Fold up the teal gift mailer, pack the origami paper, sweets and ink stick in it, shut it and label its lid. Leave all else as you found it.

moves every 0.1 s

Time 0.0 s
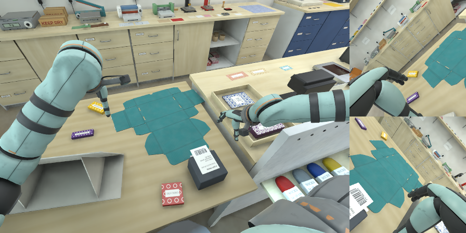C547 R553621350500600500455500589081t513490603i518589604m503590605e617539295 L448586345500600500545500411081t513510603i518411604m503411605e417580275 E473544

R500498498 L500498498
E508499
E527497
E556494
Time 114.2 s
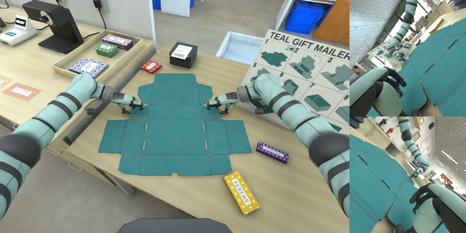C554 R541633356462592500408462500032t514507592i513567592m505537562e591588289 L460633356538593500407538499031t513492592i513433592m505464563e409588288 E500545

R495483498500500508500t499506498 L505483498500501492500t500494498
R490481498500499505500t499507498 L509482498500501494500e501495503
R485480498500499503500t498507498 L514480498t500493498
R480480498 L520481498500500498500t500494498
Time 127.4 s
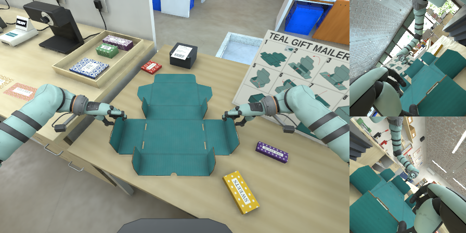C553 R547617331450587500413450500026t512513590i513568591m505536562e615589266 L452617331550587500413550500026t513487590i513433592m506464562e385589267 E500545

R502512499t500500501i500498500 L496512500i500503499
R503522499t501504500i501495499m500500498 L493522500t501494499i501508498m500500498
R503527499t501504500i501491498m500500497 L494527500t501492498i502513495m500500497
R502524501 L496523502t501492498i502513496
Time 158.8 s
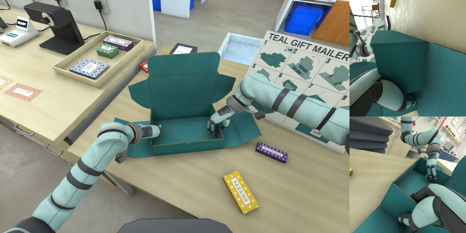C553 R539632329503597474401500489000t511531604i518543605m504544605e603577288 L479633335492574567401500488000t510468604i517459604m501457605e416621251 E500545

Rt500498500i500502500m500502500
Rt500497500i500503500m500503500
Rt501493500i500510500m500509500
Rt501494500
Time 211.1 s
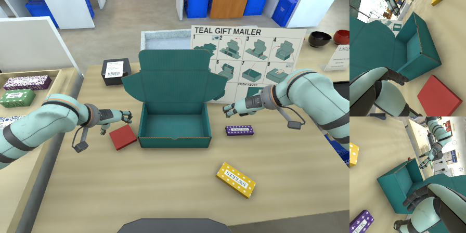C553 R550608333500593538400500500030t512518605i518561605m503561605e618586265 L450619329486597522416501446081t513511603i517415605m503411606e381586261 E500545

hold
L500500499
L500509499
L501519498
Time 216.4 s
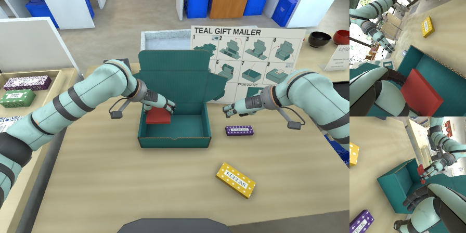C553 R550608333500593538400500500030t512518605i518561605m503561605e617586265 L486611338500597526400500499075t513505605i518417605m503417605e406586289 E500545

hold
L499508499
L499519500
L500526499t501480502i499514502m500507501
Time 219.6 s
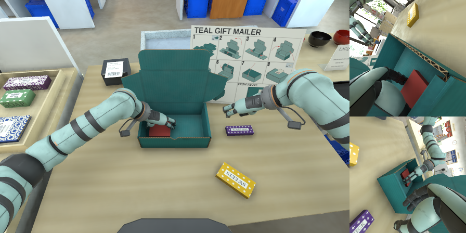C553 R550608333500593538400500500030t512518605i518561605m503561605e617586265 L486634338500597526400500499081t513511603i517412604m504410606e409598281 E500545

R499498489499494500500t500495500i500505500m500505500 L499490499
R499498479499488500500t500490500i500510500m500510500 L499482499
R499498476498486500500t500485500i500515500m500515500 L500480499
R500499476498486499500t500482500i500518500m500518500 L500480499t499498501i500503501m500503500
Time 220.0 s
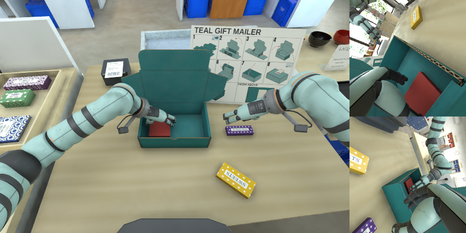C553 R550608326494593536401500486047t512510605i518569605m503569606e620585263 L486628338500597526400500499081t513511603i517412604m504410606e408595283 E500545

R499499476498486499500t501483499i500515500m500517499 L500480499t499492502i500508501m500508500
R499498476498486499500 L499481499t500488501i500512500m500512499
R499498476498486500500i500505499 L500480499t500488501i500510500m500511500
R499499476497486499500t500497500m500502500 L499480500t500490500m500511500
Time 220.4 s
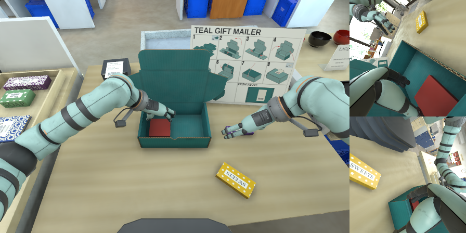C553 R549608316488594532406500465079t513494604i518585605m503586605e622582260 L486620338500597526400500499066t513501605i517424606m504421605e406591286 E500545

R499498475497486499500i500502500 L498480499t500494499i501506499m500512500
R499498476498486499500 L497480499t500497498i500510500m500512500
R499499476498485499500 L492484498t500493499i500511500m500512500
R498499476498485499500e500499500 L486488497501500500500t500489500i500510500m500505500
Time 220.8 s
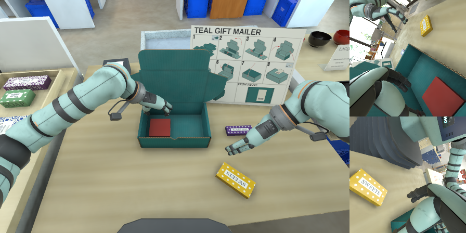C553 R549608305483595526416500445081t513492604i518587605m503586605e624580259 L484612338500597526400500499047t513493604i518433606m504435605e404586287 E500545

R498499476498486498500e500499500 L483492497502500500500t500489500i500505500m500504500
R498500476498486498500 L481496497t500498500
R499501476498485499500 L481497496502501500500t501494499i500507499m500505499e489502491
R499503478498485499500 L481498497t500498500i500501500m500501500
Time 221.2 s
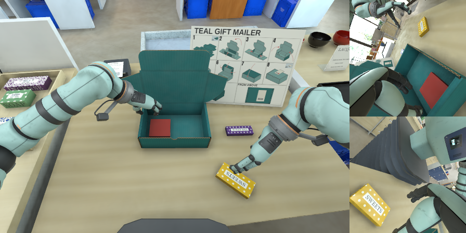C553 R548609295480596519431500428081t513492604i518587605m503586605e625579258 L477610337500596529400500500034t513485604i518439606m504439605e398586284 E500545

R499509483499490499500 L481498497502500500500t500494499i500504499m500502499
R499516490499495499500 L482497496t500499500i500497500m500499500
R499520494 L481497496502500500500i500498500
R500518497 L481498497
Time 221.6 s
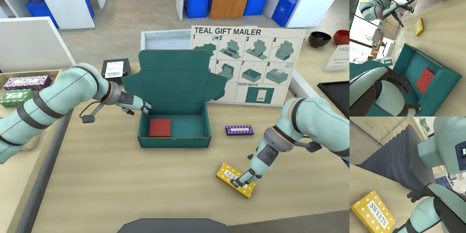C553 R548616289479597516439500421081t513492604i518587605m503586605e624582257 L468609336500595532400500500029t513481604i518440605m504440605e392585278 E500545

R500510499 L482497497501500501500
L482497497502500501500
L481498497502500500500
L481498496502500500500
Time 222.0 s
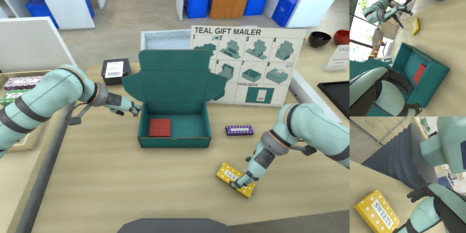C553 R548619289479597516439500421081t513492604i518587605m503586605e623584256 L460609335500594534400500500030t513482604i518439605m504440605e386583273 E500545

L481497496
L481497497501500500500
R500499499 L482497497502500500500
L484498497
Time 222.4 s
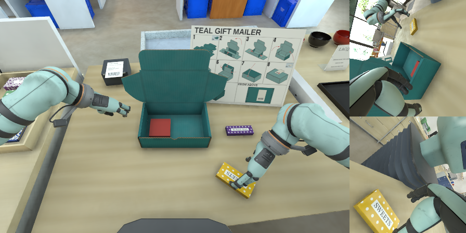C553 R548619289479597516438500421081t513492604i518587605m503586605e623584256 L452608334500593536400500500030t513482604i518439605m504440605e381582267 E500545

L490498498501500500500
hold
hold
hold
hold
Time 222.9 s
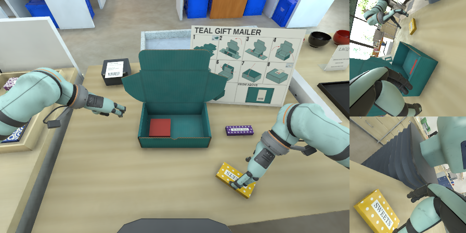C553 R548619289479597516438500421081t513492604i518587605m503586605e623584256 L449608334500593537400500500030t513482604i518439605m504440605e380581266 E500545

hold
L501498498
hold
hold
hold
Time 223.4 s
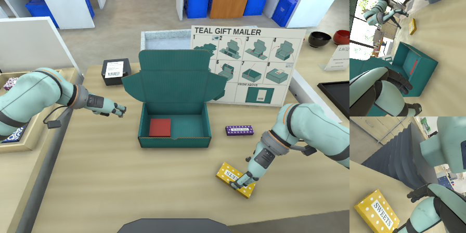C553 R548619289479597516438500421081t513492604i518587605m503586605e623584256 L449608334500593537400500500030t513482604i518439605m504440605e380581266 E500545

R500509499t500502500m500499500
R501520498t500507502i500497501m500497501
R501526498t500503500i500499500m500497500
R501527498t500505500i500496500m500495500
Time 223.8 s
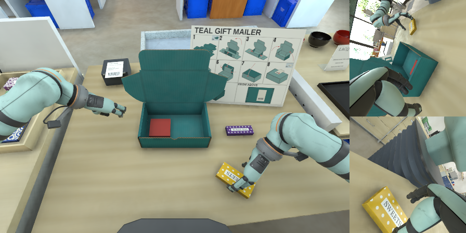C553 R548628289479597516439499421074t513497605i518584606m503584605e622589253 L449608334500593537400500500030t513482604i518439605m504440605e380581266 E500545

R500523499i500498500m500496500e492517493
R500517499t500503499i500500499m500495500e492514495
R500508499t500504500m500495500
Rt500504500i500503498m500495500
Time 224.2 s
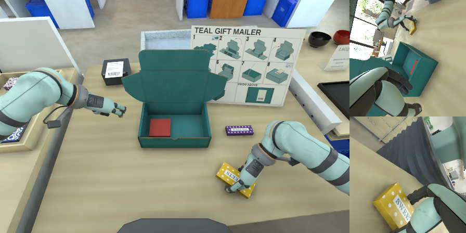C553 R548635289479597516439500421065t513501604i518579607m503578605e619594251 L449608334500593537400500500030t513482604i518439605m504440605e380581266 E500545

Rt500505500i500508498m500495500
R500499499t500505500m500495500
Rt500504500m500495500
R500498499t500505500m500495500
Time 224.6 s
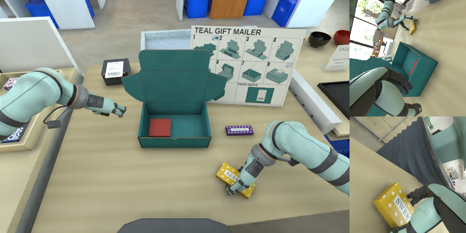C553 R548635289479597516438500421061t513506605i518587605m503572605e619594251 L449608334500593537400500500030t513482604i518439605m504440605e380581266 E500545

Rm500495500
R500499500t500501500i500499500m500499500
Rt500508500i500494502m500497500
R500499499t500516499i500490503m500495499
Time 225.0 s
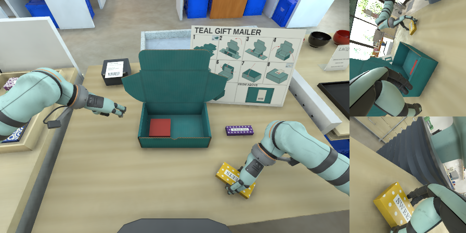C553 R548635289479597516438500421058t513508605i518584606m503572605e619594251 L449608334500593537400500500030t513482604i518439605m504440605e380581266 E500545

Rt500520498i500488503m500493499
Rt500517498
Rt500516497i499493500m501488498
Ri500495500
R500498499m501487498
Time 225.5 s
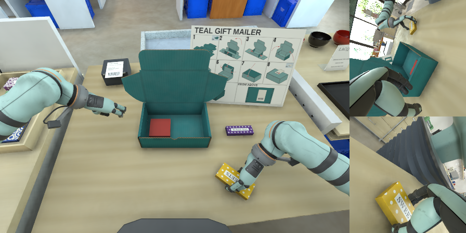C553 R548635289479597516438500421050t514511604i517575607m503573605e619594251 L449608334500593537400500500030t513482604i518439605m504440605e380581266 E500545

hold
R500499499
hold
hold
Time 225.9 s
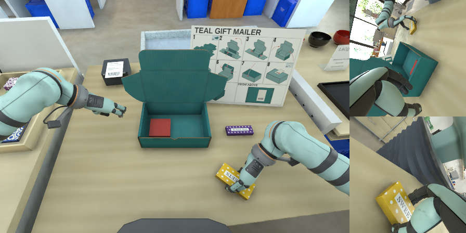C553 R548635289479597516438500421050t514512604i518575607m503573605e619594251 L449608334500593537400500500030t513482604i518439605m504440605e380581266 E500545

R500491499
R500482499
R500471499t498516498
R500462500
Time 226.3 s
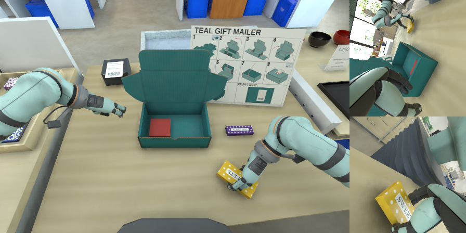C553 R548627289480597516438500421050t514511604i518575607m503573605e622590253 L449608334500593537400500500030t513482604i518439605m504440605e380581266 E500545

R498456502500501500500
R495456505500502500500
R487469515500508500500e495491521
R479484526499514501500
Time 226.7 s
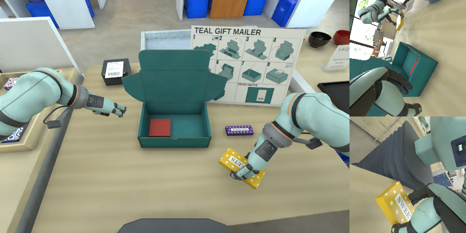C553 R546611293481597518434501425050t513511605i518575607m503573605e623581261 L449608334500593537400500500030t513482604i518439605m504440605e380581266 E500545

R476491530499517501500
R475493531500517500500
R475495531501517500500
R475497531501518501500
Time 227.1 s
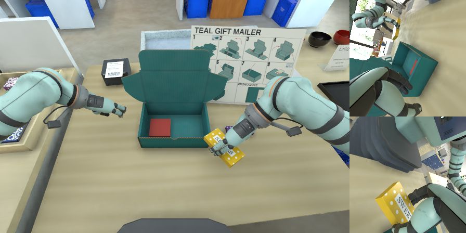C553 R535608307486597521417500445050t513511605i518575607m503573605e615583272 L449608333500593537400500500030t513482604i518439605m504440605e380581265 E500545

R475498530501518501500
R475499530501517500500e476509519
R475500531501517500500 Le503504501
R475501531501518501500
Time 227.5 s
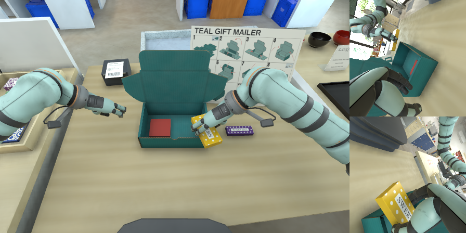C553 R524608322492597524405500468050t513511605i518575607m503573605e605586281 L449608334500593537400500500030t513482604i518439605m504440605e381582266 E500545

R475502530501518501500
R476502530502517500500
R479503526502515500500
R483502521501512500500
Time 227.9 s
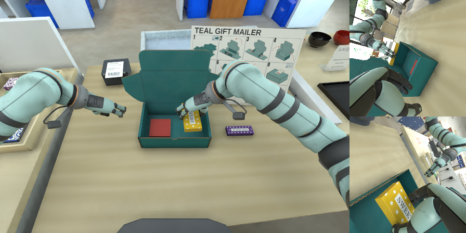C553 R514610335498597525400500493050t513511605i518575607m503573605e594587288 L449608333500593537400500500030t513482604i518439605m504440605e381582265 E500545

R490501512501507500500
hold
hold
hold
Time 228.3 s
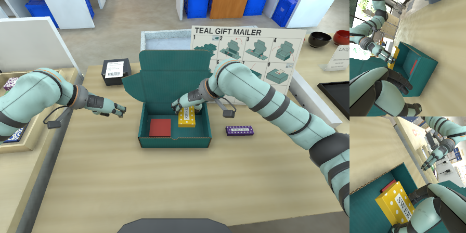C553 R511610338500597526400500499050t513511605i518575607m503573605e591587290 L449608333500593537400500500030t513482604i518439605m504440605e381582265 E500545

hold
R501508499
R501519499
R501527498
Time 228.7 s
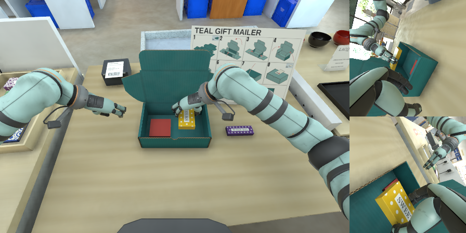C553 R511615338500597526400500499050t513511605i518575607m503573605e591590288 L449608333500593537400500500030t513482604i518439605m504440605e381582265 E500545

R501531498t501516498e495521488
R501531499
R501530499
R501523499
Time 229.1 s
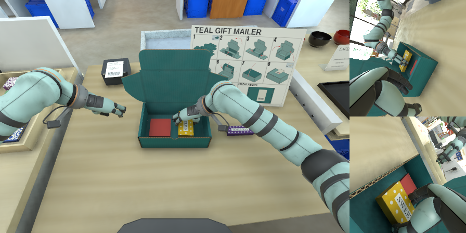C553 R511629338500597526400500499050t514511605i518575607m503573605e589598283 L449608333500593537400500500030t513482604i518439605m504440605e381582265 E500545

R501515499t499512498i500499500m500490498
R500507498t500504500m500497500
Rt500499500i500501500m500501500
Rt500499500i500501500m500501500
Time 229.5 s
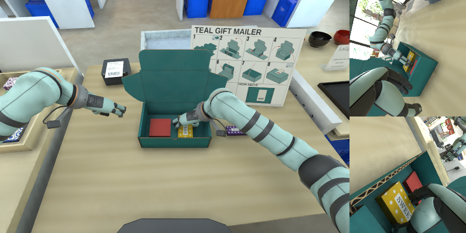C553 R511634338500597526400500499053t514510605i518576607m503574605e588600281 L449608333500593537400500500030t513482604i518439605m504440605e381582265 E500545

Rt500498500i500502500m500502500
R501498500t500498500i500503500m500502500
Rt500498500i500502500m500503500
Ri500499500m500502500
Rt499495500i500500499
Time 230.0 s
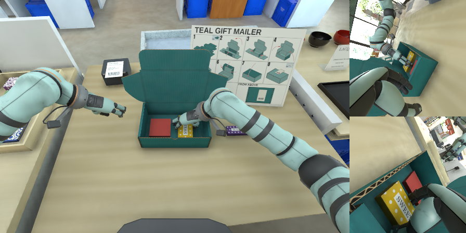C553 R511634338500597526400500499057t514508605i518577607m503577605e588600282 L449608333500593537400500500030t513482604i518439605m504440605e381582265 E500545

Rt499494500i500501499
Ri500503499
hold
Ri500501499
R500496499i500500499
